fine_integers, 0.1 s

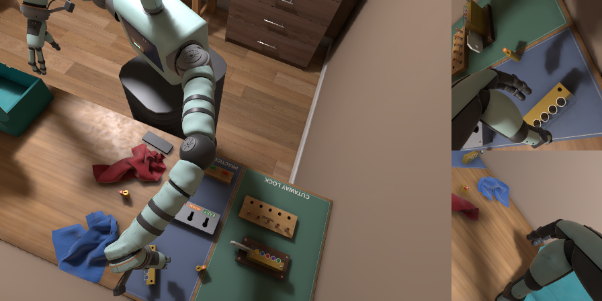R 380 -81 304, 0 0 -100, 83 56 0, 81, tips 13 -10 103, 18 89 104, 3 90 105. L 535 540 79, 26 -23 -94, 72 -60 34, 58, tips 13 -4 105, 20 -74 105, 5 -75 106. Base. Camera 500 668 975, -40 -24 -89, -70 70 12
38009,-8089,30447,14708,27750,5,8060,1262,-1034,10330,1783,8898,10428,339,8962,10529,53482,53999,7929,25518,11876,2025,5806,1257,-375,10475,2050,-7393,10519,527,-7489,10564,0,0,0

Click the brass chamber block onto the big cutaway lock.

37984,-8169,30462,14709,27751,21,8060,1258,-1031,10331,1785,8896,10429,337,8961,10529,53438,54000,7601,25538,11859,2039,5809,1263,-380,10477,2047,-7413,10518,523,-7509,10566,-3,-2,-4
